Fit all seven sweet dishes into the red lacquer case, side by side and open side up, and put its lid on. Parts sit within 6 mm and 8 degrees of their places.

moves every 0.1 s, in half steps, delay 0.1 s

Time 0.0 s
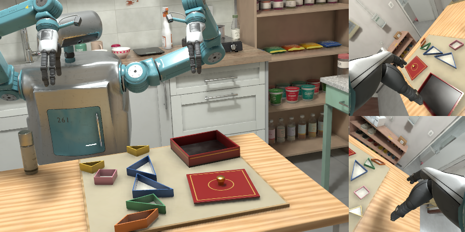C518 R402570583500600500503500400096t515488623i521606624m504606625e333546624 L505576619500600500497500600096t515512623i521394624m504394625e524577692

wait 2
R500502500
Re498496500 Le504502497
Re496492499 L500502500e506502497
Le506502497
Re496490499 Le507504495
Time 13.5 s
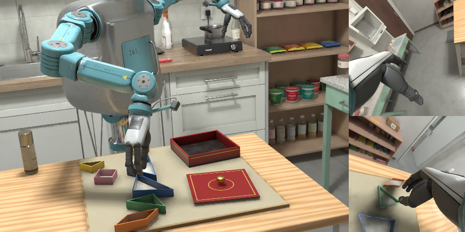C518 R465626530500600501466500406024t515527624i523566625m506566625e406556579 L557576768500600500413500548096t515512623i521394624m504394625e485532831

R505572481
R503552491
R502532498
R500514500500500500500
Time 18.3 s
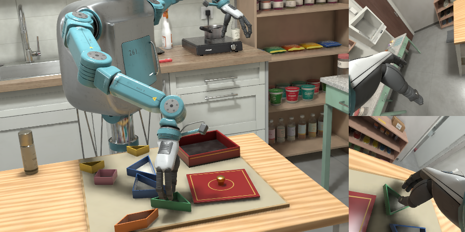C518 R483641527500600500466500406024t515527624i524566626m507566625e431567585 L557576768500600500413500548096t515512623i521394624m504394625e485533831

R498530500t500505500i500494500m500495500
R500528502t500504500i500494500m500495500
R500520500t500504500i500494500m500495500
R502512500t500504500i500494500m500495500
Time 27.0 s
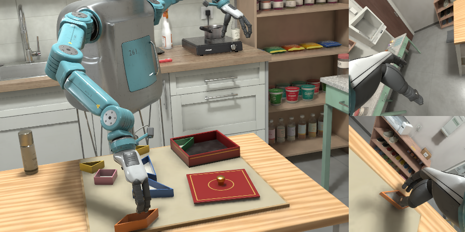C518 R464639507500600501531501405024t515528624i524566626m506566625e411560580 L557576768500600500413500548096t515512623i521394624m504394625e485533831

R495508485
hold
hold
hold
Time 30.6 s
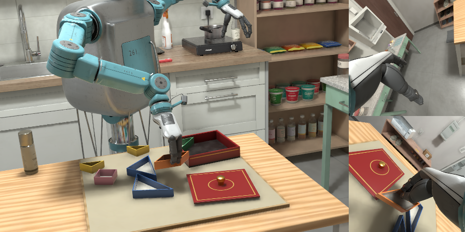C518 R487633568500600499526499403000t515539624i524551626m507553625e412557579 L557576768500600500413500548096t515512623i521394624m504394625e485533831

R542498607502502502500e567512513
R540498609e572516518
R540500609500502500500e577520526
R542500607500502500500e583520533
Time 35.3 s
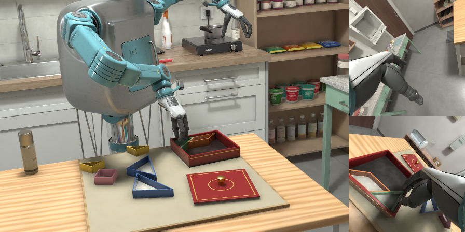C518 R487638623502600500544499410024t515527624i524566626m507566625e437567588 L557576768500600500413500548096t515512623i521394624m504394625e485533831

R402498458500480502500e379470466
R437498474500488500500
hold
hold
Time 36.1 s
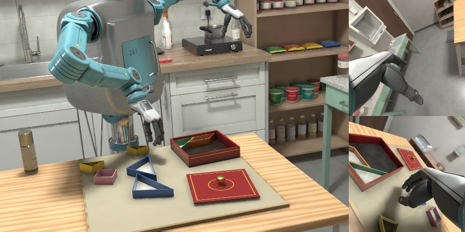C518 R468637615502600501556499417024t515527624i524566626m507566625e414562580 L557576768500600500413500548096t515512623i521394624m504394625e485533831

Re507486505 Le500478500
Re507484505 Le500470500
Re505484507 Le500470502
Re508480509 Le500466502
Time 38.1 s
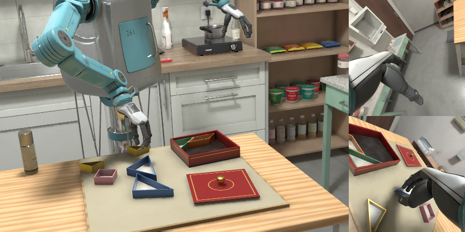C518 R455637610501600500564499423024t515527624i524566626m507566625e404548582 L557576768500600500413500548096t515512623i521394624m504394625e486516832

R395504453500478500500e371444519
R395506455500478502500
R402508458500480502500
R415510464500482500500
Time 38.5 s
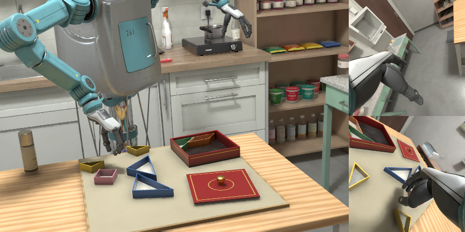C518 R433638600500600500576500435024t515527624i524566626m507566625e377538586 L557576768500600500413500548096t515512623i521394624m504394625e486516832

R439514474500488500500
R463514484500492500500
R485508492
hold
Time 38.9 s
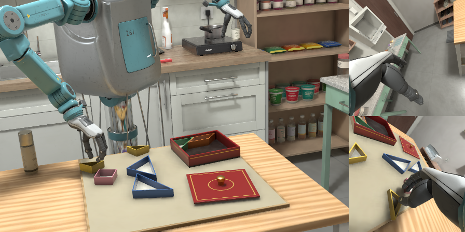C518 R421640595500600500581500442024t515527624i524566626m507566625e368531589 L557576768500600500413500548096t515512623i521394624m504394625e486516832

hold
R498512500t500502500i500496500m499497500
R496526501500500502500t500504500i500494500m499495500
R498530498t500504500i500494500m500495500
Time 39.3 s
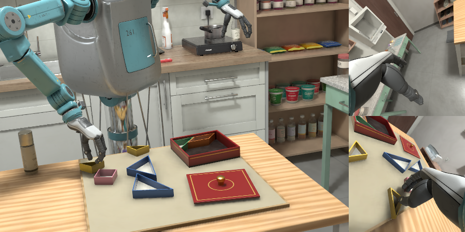C518 R421642595500600500581500442022t515528624i524564626m506565625e369532589 L557576768500600500413500548096t515512623i521394624m504394625e486516832

R500526500t500504500i500494499m500495500
R500520500t500504500i500494500m500495500
R500514500t500504500i500494500m500495500
R500506500t500504500i500495500m500495500
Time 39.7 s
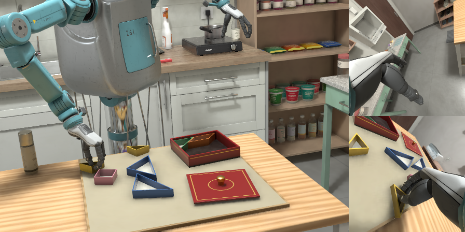C518 R421647595499600500581500442010t515533624i524557626m506559625e373536587 L557576768500600500413500548096t515512623i521394624m504394625e486516832

Rt500504500i500494499m500495500
Rt500504500m500495500
Rt500504500i500497500m500496500
Rt500503499i499499499m500499499
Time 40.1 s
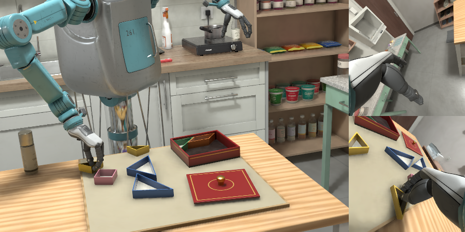C518 R421648595499600500581501442001t515536625i524552625m506553626e373536587 L557576768500600500413500548096t515512623i521394624m504394625e486516832

Rt501509497i498496498m500497497
Rt501515494i498493497m499494496
Rt502515494i498492497m499493496
Rt502515495m499493497
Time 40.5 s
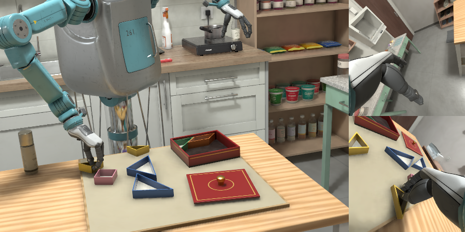C518 R421648595499600500581500442000t515539624i524551625m506552625e373536587 L557576768500600500413500548096t515512623i521394624m504394625e486516832

Ri498491497
hold
hold
hold
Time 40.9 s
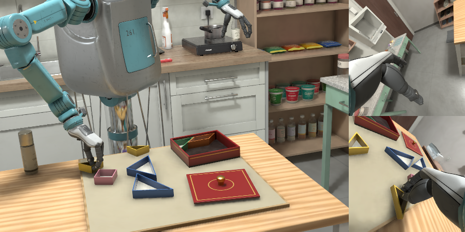C518 R421648595499600500581500442000t515538624i524551626m506552625e373536587 L557576768500600500413500548096t515512623i521394624m504394625e486516832

Re496500503
hold
Re496500503
hold
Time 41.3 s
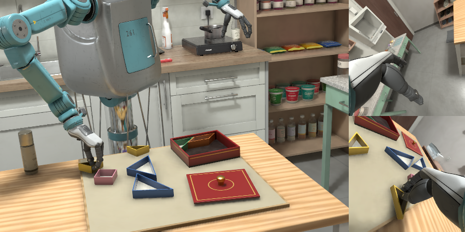C518 R421648595499600500581500442000t515538624i524550625m506552625e373537587 L557576768500600500413500548096t515512623i521394624m504394625e486516832

Re498500502
Re498500502
Re498500502
Re498500502
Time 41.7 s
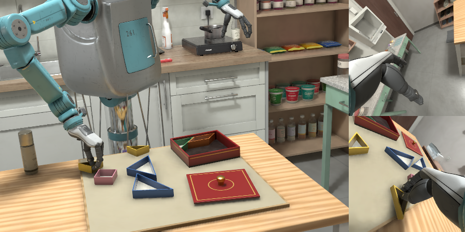C518 R421648595499600500581501442000t515538624i524550625m506552625e372537588 L557576768500600500413500548096t515512623i521394624m504394625e486516832

Re497502505
Re495504505
R502494502500498500500
R509482503500496500500
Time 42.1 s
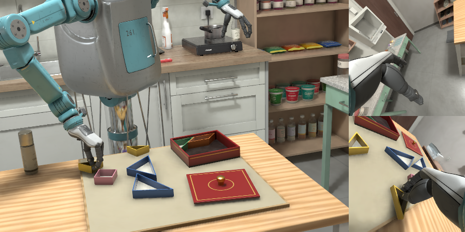C518 R421648595499600500581501442000t515538624i524550625m506552625e372537588 L557576768500600500413500548096t515512623i521394624m504394625e486516832

R531470505500482500500
R559464512500464500500
R580466517500450500500
R588474518500444500500
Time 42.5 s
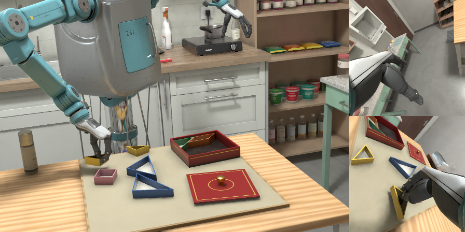C518 R429642597499600500591501457000t515538624i524550625m506552625e371534588 L557576768500600500413500548096t515512623i521394624m504394625e486516832

R588480518500446500500
R578486515500452500500e510528498
R567490513500458500500
R561492514502460500500
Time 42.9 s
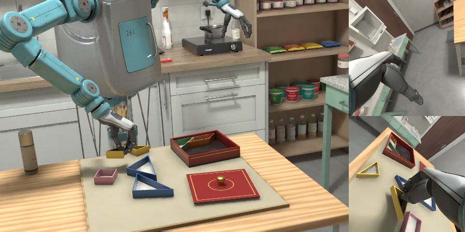C518 R446638600499600499600501493000t515538624i524550625m506552625e374537587 L557576768500600500413500548096t515512623i521394624m504394625e486516832

R569490511500458498500
R567494511500458500500
R567496513500458500500
R574496516500452500500
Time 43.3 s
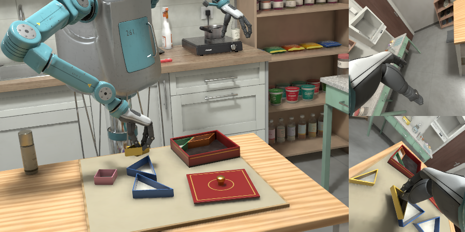C518 R461636603499600499597501523000t515538624i524550625m506552625e380544586 L557576768500600500413500548096t515512623i521394624m504394625e486516832

R586496520500444500500
R599494522500436500500
R605496523500434500500
R603496521500436500500
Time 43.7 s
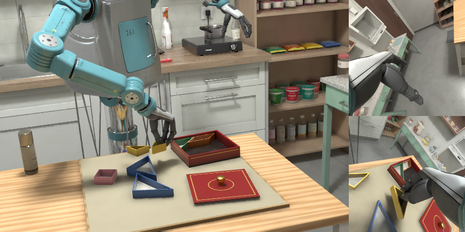C518 R480636606500600499580501560000t515538624i524550625m506552625e397552584 L557576768500600500413500548096t515512623i521394624m504394625e486516832

R595498521500440500500t502516494i497491496m500495498
R578500517500450498500
R553502511500466498500
R527504506500482500500
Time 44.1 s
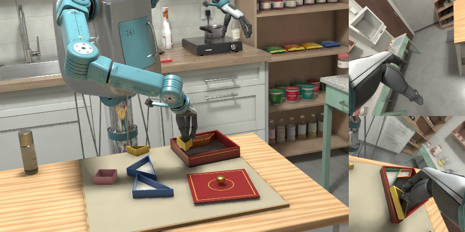C518 R498635611500600500550500587000t515538624i524550625m507553625e421561589 L557576768500600500413500548096t515512623i521394624m504394625e486516832

hold
hold
hold
R500500500
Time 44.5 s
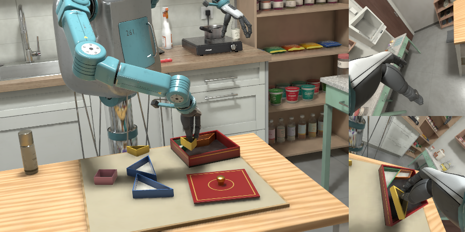C518 R500636611500600500545500589000t515538624i524550625m507553625e427562591 L557576768500600500413500548096t515512623i521394624m504394625e486516832

R500500500500504500500
R500502498502508498500
R499506496502512498500
R500508498504514497500
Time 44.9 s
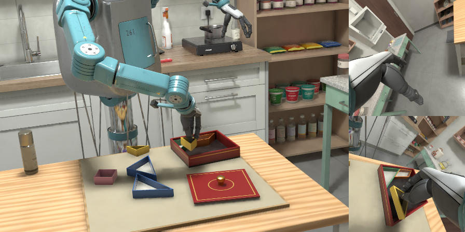C518 R500636611501600500549499587000t515538624i524550625m507553625e426562591 L557576768500600500413500548096t515512623i521394624m504394625e486516832

R500514500502512500500
R500524500m499493497
R498530500500502500500
R498534500
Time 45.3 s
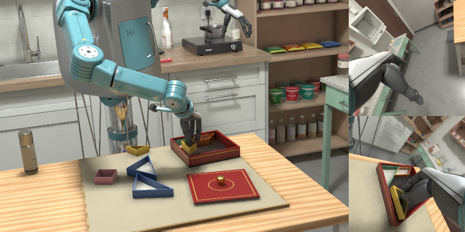C518 R500640611501600501555498584000t515538624i524550625m506552625e424564591 L557576768500600500413500548096t515512623i521394624m504394625e486516832

R496532501
R496524499
R496514499
R498508500
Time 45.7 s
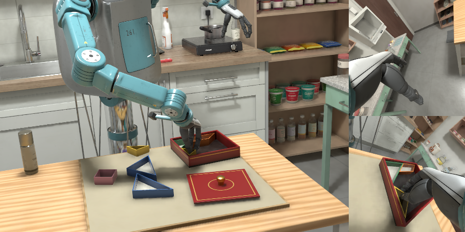C518 R500646611502600502555498584000t515538624i524550625m506552626e425567593 L557576768500600500413500548096t515512623i521394624m504394625e486516832

hold
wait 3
R498502498t502512495i498494497m500495497
Rt501504499i499498499m500498499
Rt500499500i500501500m500501500
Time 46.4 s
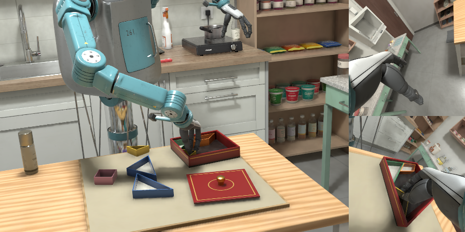C518 R500647611502600502555498584000t515538624i524550625m506553626e425568594 L557576768500600500413500548096t515512623i521394624m504394625e486516832

R500502500t500499500i500501500
Rt500498500i500502500m500502500
R500498500t500498500i500502500m500502500
R500488500t500494500i500507500m500508500
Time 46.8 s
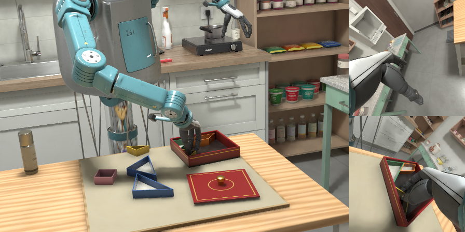C518 R499647611502600502555498584002t514536624i524552625m506555626e425568594 L557576768500600500413500548096t515512623i521394624m504394625e486516832

R500474500t501492500i500512500m500510500
R500450500t501494500i500510500e488470478
R493434495500504500500t500498500
R460446478500520500500
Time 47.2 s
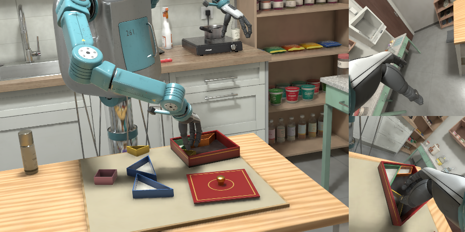C518 R499639610502600501555498583020t515529624i524563625m506564626e424564591 L557576768500600500413500548096t515512623i521394624m504394625e486516832

R424472458500540500500
R404488447500550500500
R402496445500552500500
R404500445500552502500
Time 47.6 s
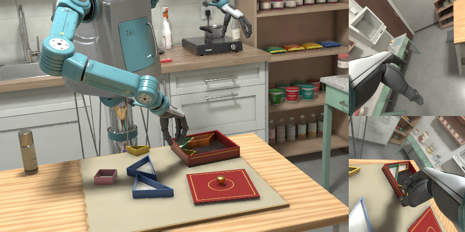C518 R483633602502600500577498564020t515530624i524564625m506565626e405556585 L557576767500600500413500548096t515512623i521394624m504394625e486516832

R404502445500552502500
R402506445500550502500
R402508445500550500500
R404512445500552500500
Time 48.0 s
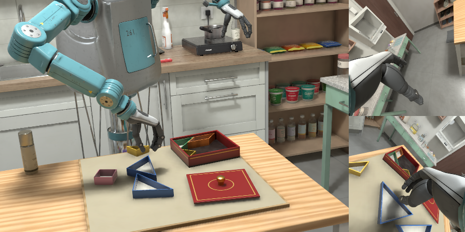C518 R463634590501600500595499531020t515530624i524564625m506565626e385545584 L557576768500600500413500548096t515512623i521394624m504394625e486516832

R406514447500550502500
R419518455500542502500
R433522461500534502500
R455522473500524500500
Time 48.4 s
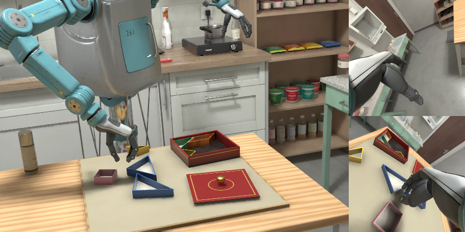C518 R444637580500600500600500497020t515530624i524564625m506565626e375535586 L557576768500600500413500548096t515512623i521394624m504394625e486516832

R475520486500514500500
R487516492
hold
R497502496500502500500
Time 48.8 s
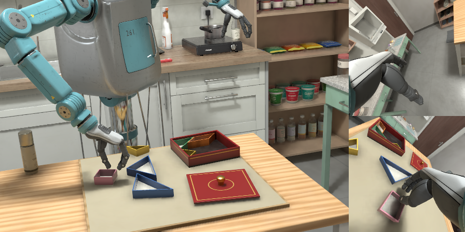C518 R439641577500600500599500488020t515530624i524564625m506565626e374535587 L557576768500600500413500548096t515512623i521394624m504394625e486516832

R500500498
hold
R500496500
R500486500
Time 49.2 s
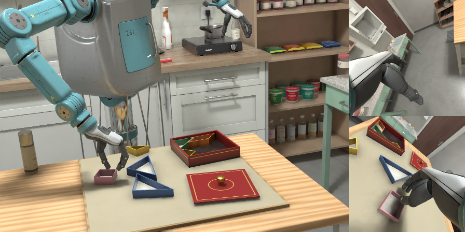C518 R439641576501600501599500487020t515530624i524564625m506565626e374535587 L557576768500600500413500548096t515512623i521394624m504394625e486516832

R500470500
R500450500
R500434502
R502426502
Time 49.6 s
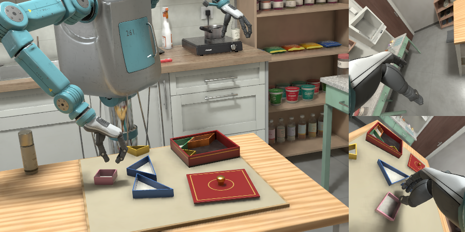C518 R439633576501600501599499487020t515530624i524564625m506565626e372530587 L557576768500600500413500548096t515512623i521394624m504394625e486516832

R502436502
R502460502
R500482502
R500494500
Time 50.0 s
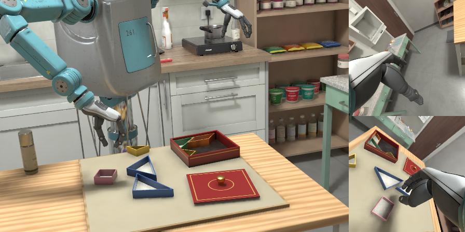C518 R439622576500600500599500487020t515530624i524564625m506565626e368521590 L557576768500600500413500548096t515512623i521394624m504394625e486516832

hold
hold
hold
R505500503
R512500508502496500500
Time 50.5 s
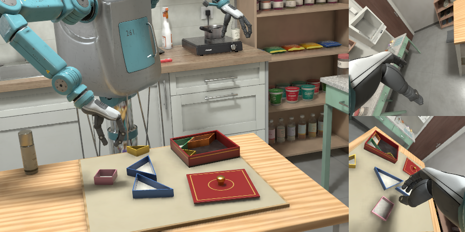C518 R439621576500600500599500487020t515530624i524564625m506565626e368520590 L557576768500600500413500548096t515512623i521394624m504394625e486516832

R520500513502492500500
R532502519502488498500
R539502526504486497500
R548500531504484497500
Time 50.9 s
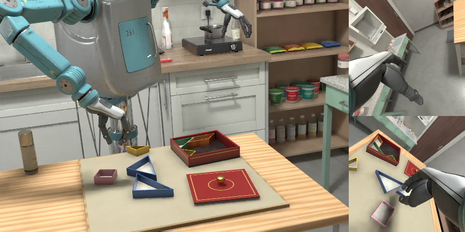C518 R443621579501600501600499493020t515530624i524564625m506565626e369523589 L557576768500600500413500548096t515512623i521394624m504394625e486516832

R553498536504482497500
R556496543504480497500
R558494545504480497500
R558492545503480495500e521544492 Le500500502
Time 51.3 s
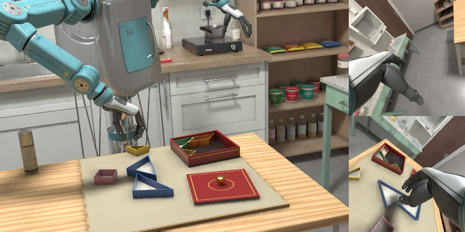C518 R454621587502600505600497506020t515530624i524564625m506565626e373529587 L557576768500600500413500548096t515512623i521394624m504394625e486516832

R556490545503482493500e518548497
R550488544505484493500e509556505
R548480535503486491500e506558509
R539482526503490491500e500560514
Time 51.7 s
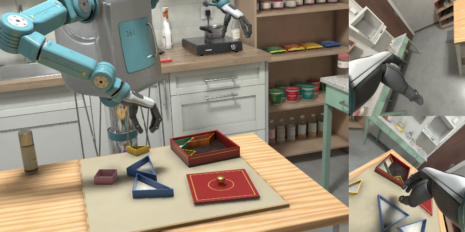C518 R466619597505600508598493519020t515530624i524564625m506565626e377539586 L557576768500600500413500548096t515512623i521394624m504394625e486515831

R533480517501494492500e495556517
R521478507501500492500e490556524
R509478494501504494500e483556529
R497482482499506496500e479554534
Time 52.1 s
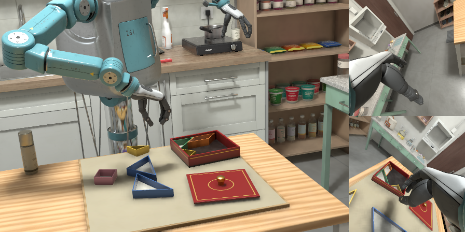C518 R473615601511599509596487523020t515530624i524564625m506565626e376552590 L557576768500600500413500548096t515512623i521394624m504394625e486515831

R485486472498510498500e476550538
R471488462496514501500e470542541
R458492456496518503500e467536544
R450496456497518505500e467530544
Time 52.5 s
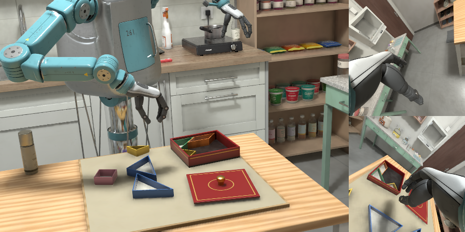C518 R470612595512599507598486517020t515530624i524564625m506565626e370562598 L557576768500600500413500548096t515512623i521394624m504394625e486515831

R442498455495520507500e468524542
R436500456495520509500e468518540
R434500458496518511500e470514539
R435500462498518511500e473508535
